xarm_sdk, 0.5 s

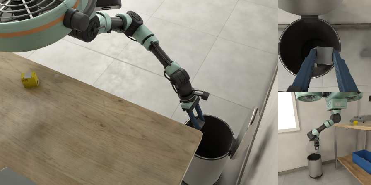R 481 149 492, 49 -5 -87, -11 -99 0, 35. Camera 611 -604 1558, -32 56 -77, 88 47 -1
arm.set_servo_cartesian([481.4, 149.3, 492.4, -179.8, -29.2, -6.3])
arm.set_gripper_position(375)

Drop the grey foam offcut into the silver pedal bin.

arm.set_servo_cartesian([499.7, 186.3, 374.7, -178.7, -29.6, 1.9])
arm.set_gripper_position(370)
